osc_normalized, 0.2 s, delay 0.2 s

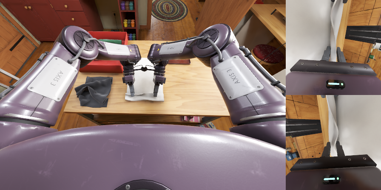R 404 -78 31, -72 15 -68, 68 0 -73, 19. L 406 63 30, -72 -14 -68, -68 0 73, 21. Base. Head 0 63. Camera 99 0 604, 46 0 -89, 0 -100 0

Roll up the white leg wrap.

[0.004, 0.000, -0.002, 0.000, 0.000, 0.000, 0.60, 0.003, 0.002, 0.004, 0.000, 0.000, 0.000, 0.59, 0.000, 0.000, 0.000, 0.000, 0.000]
